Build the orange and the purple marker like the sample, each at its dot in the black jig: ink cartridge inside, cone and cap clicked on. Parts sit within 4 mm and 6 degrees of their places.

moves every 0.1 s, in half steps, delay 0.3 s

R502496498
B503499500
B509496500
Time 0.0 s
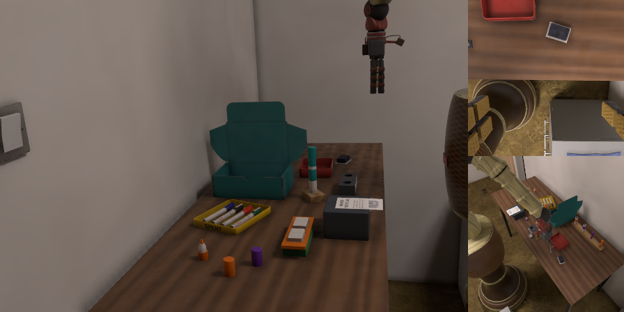C515 R625568680501600500522500598132e658420619

B518492500
B526489500
B533486500
B536485500
B536485500
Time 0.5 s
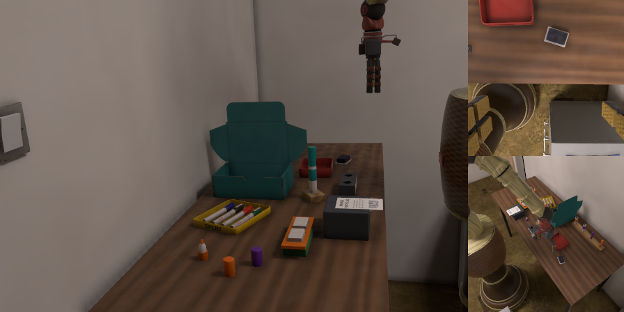C515 R619568684500600500522500598132e652421624

B533486500
B528488500
B520492500
R504496494 B511496500
hold
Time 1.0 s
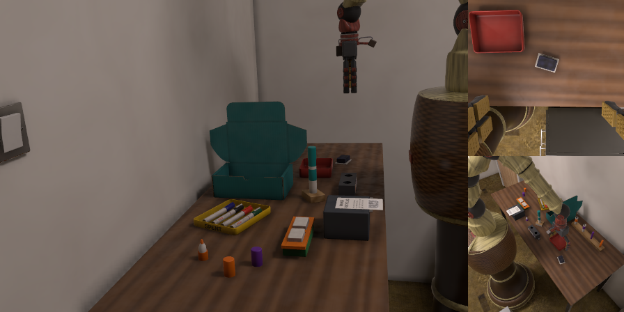C515 R604568695501600500522500598132e639420633

hold
hold
hold
hold
hold
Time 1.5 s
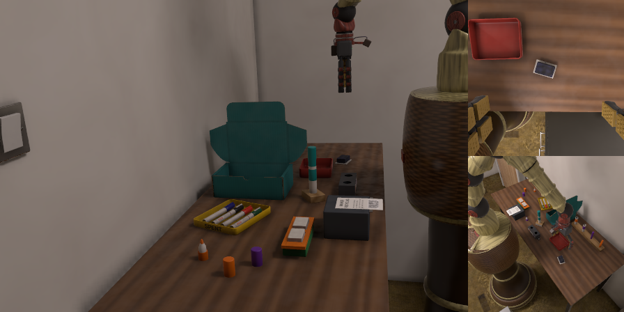C515 R602567696501600500522500598132e635420636

hold
hold
R485502491500500500460
R463510486500500500460
R439516478500502500460
